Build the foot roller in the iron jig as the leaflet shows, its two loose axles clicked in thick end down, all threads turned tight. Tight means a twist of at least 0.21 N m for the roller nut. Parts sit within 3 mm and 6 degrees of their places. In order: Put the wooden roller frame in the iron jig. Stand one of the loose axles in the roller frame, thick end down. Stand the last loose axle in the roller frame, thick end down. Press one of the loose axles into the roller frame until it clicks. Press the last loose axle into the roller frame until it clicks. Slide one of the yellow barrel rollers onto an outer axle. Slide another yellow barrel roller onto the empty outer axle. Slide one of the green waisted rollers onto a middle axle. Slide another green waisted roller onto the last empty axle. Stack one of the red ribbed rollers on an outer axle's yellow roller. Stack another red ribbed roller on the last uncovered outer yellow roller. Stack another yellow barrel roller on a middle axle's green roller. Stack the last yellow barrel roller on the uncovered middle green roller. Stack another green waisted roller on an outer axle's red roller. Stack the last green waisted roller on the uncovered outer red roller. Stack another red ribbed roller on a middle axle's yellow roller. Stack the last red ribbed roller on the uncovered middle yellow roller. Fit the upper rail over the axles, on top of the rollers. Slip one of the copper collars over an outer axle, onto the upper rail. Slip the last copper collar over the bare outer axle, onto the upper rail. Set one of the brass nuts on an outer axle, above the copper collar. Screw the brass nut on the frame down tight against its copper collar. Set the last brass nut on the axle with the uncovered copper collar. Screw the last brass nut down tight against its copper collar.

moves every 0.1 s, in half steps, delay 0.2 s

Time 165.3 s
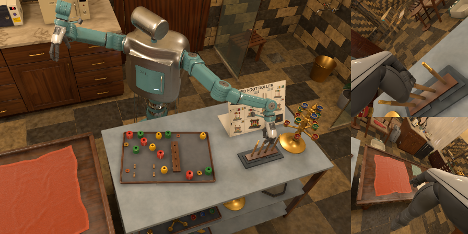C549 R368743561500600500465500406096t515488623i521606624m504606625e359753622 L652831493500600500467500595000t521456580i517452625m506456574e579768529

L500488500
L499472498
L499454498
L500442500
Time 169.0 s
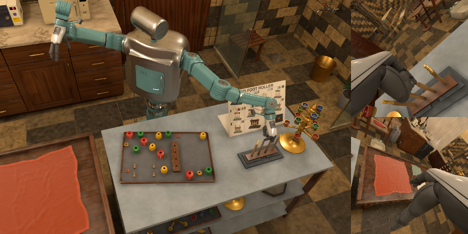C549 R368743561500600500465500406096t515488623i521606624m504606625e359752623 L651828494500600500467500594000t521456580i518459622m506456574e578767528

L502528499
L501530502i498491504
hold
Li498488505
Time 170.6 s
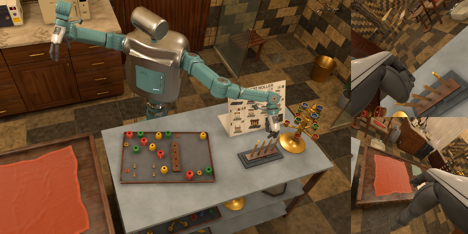C549 R368743561500600500465500406096t515488623i521606624m504606625e359753622 L651817493500600500467500594000t521456580i517448625m506456574e577761529

hold
L500500500i500501500
Lt500499502i499497501
Lt499501518i499483504m500499511
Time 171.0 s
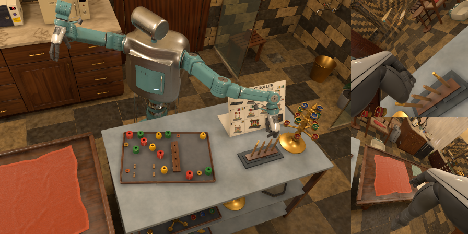C549 R368743561500600500465500406096t515488623i521606624m504606625e359752622 L651816493500600500467500594000t521456581i517451625m506456574e577761529

Lt497519538i500463504m499491531
Lt495542541i504452500m499463547
Lt495553526i506462497m501441539
Lt497539509i506474495m501452521
Lt499521499i504485496m502468504
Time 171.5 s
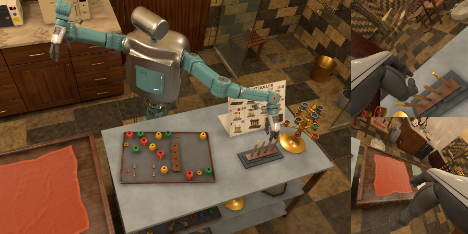C549 R368743561500600500465500406096t515488623i521606624m504606625e359752622 L651816493500600500467500594039t517480621i518413629m505439614e577761529

Lt500509498m501487499
hold
Lm500497500
hold
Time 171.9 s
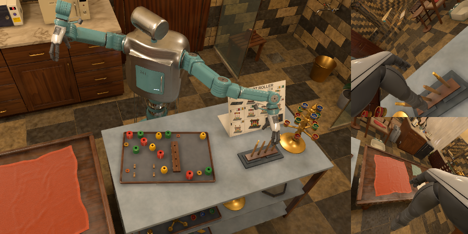C549 R368743561500600500465500406096t515488623i521606624m504606625e359752622 L651816493500600500467500594096t515512623i523397625m507395625e577761529

hold
hold
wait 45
L494482499497500499500t500489502i501506501m500506500
L482468495494498499500t500483502i501511501m500511500
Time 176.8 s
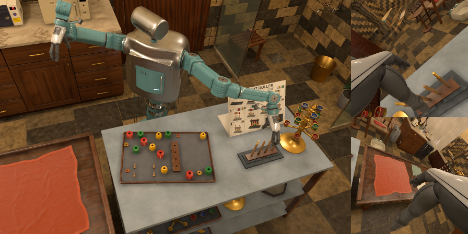C549 R368743561500600500465500406096t515488623i521606624m504606625e359753622 L651816493500600500467500594096t515512623i523395625m506393625e577761529

L446488481482492495500t500484501i500511500m500512500
L411520468469488494500t500489500i500506499m500512500
L391538462464486493500t499492500i500506499m500512500
L387544465464484490500i500509500m500511500
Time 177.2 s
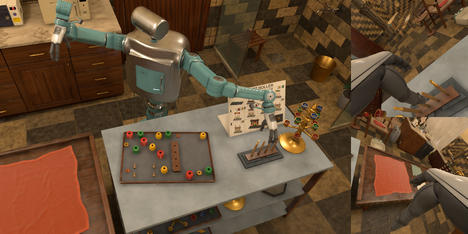C549 R368743561500600500465500406096t515488623i521606624m504606625e359752623 L638816488504599483462517591072t516495625i524408626m506408625e564758524

L388548466466484489500t500494500i500502500m500500499
L389550464466486489500t500499500i500500499m500501500
L388548462465486487500t500499500i500502500m500502500e381550502
L390548465465488487500t500498500m500505500e384560513
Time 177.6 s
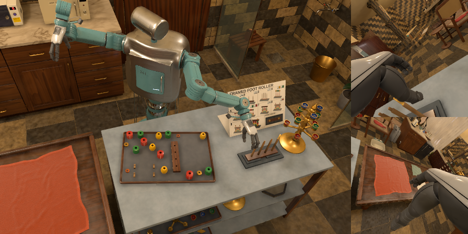C549 R368743561500600500465500406096t515488623i521606624m504606625e359752622 L617824480514592462456540580062t515489625i524412626m506412625e538763520

L390544475467500486500t500500499i500503500m500502500e404554518
L393540487471514486500t500498500m500501500e422562523
L413524507482536488500t500501500i500501500e460564515
L436510526492556491500e504562502
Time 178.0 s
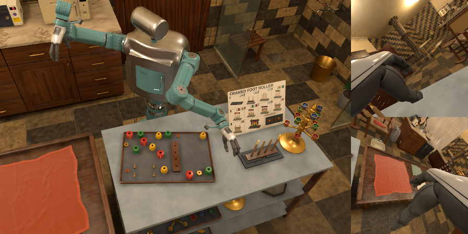C549 R368743560500600500465500406096t515488623i521606624m504606625e359752622 L593833474523578442461562568058t515489624i524416625m506416625e516775524

L451502538496564493500e534558494
L458500542499564496500e546556493
L469500533501552497500e542544494
L478498522499538498500
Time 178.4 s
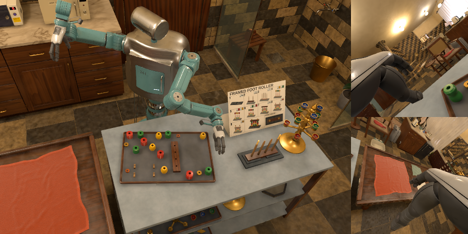C549 R368743561500600500465500406096t515488623i521606624m504606625e359752622 L580835481501575434496566575058t515489625i524417626m506417625e519788524

L484498516497530499500
L491498516499526498500e515554512
L489498517498526497500e496622548
L476500518499532498500e496670587
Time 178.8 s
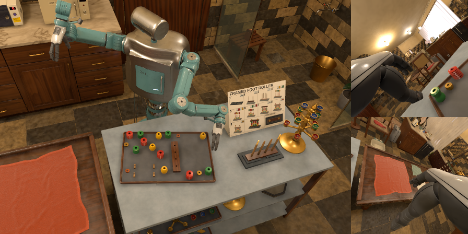C549 R368743561500600500465500406096t515488623i521606624m504606625e359753622 L576834486485575435517566573058t515489625i524417626m506417625e524796525

L461502521500536500500e516662603
L458502521500538500500e535626595
L438504520508540497500e530590584
L409506518518540495500e512564576
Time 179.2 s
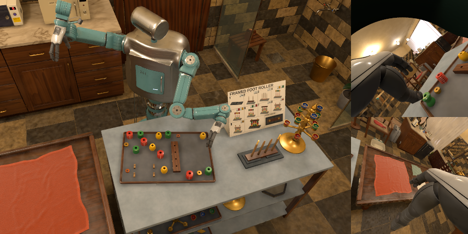C549 R368743561500600500465500406096t515488623i521606624m504606625e359753622 L569835490472576441534565567058t515489625i524417626m506417625e527828544

L385506515527534494500e497550572
L377508510532528493500e498540566
L375508507534524494500e508532555
L376508506536522493500e521524542
